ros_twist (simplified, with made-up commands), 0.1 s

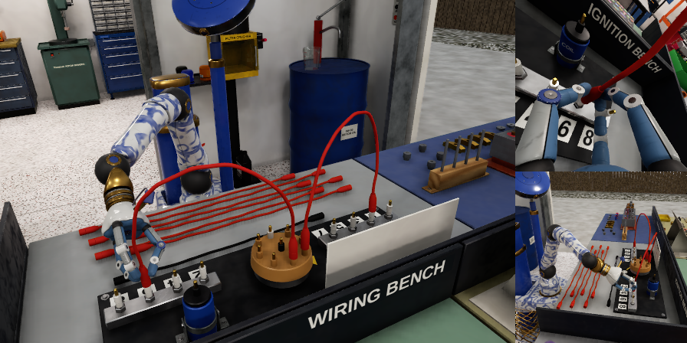R 643 -274 105, 88 -1 -48, 4 -99 10, 8, tips 0 -25 146, 5 3 146, -6 2 145. Base. Camera 1258 -283 592, -82 36 -45, 42 91 -4

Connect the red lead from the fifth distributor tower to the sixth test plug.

twist: {linear: {x: 0.000, y: 0.000, z: 0.000}, angular: {x: 0.00, y: 0.00, z: 0.00}}
gripper: {position: 0.015}
thumb: {thumb_x: 0.000, thumb_y: 0.034, thumb_z: -0.033}
index: {index_x: -0.033, index_y: -0.020, index_z: -0.043}
middle: {middle_x: 0.031, middle_y: -0.022, middle_z: -0.042}
cmd_vel: {linear: {x: 0.000, y: 0.000}, angular: {z: 0.00}}
